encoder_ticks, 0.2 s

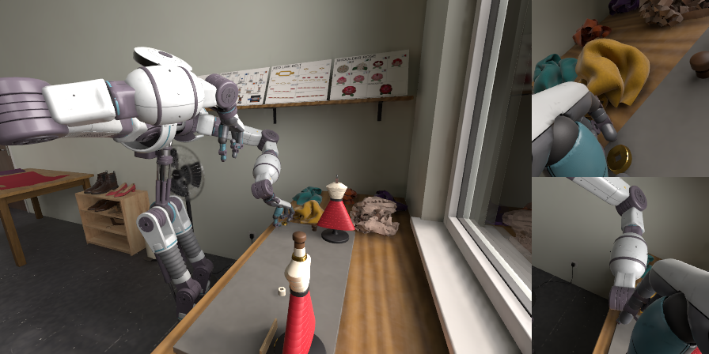R joints 131 84 -109 134 -56 66 157, 375 -238 1240, -18 5 -98, 29 96 -1, 31, tips 22 22 154, 21 94 155, 9 54 92. L joints 83 26 -114 109 41 -99 146, 548 70 817, 2 2 -100, -63 -78 -3, 28, tips 24 -25 133, 25 -92 135, 8 -54 93. Torso joints 554. Base. Camera 639 -1113 1378, -14 96 -25, 99 14 -4
3536,2999,812,3577,1412,2797,3837,31,22,22,154,21,94,155,9,54,92,2991,2343,755,3289,2511,923,3708,28,24,-25,133,25,-92,135,8,-54,93,554,0,0,2048

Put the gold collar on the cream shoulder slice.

3537,2999,813,3576,1413,2798,3837,31,22,23,154,21,93,155,9,54,92,2991,2342,755,3286,2511,924,3706,21,24,-30,134,25,-87,135,8,-54,93,554,0,0,2048
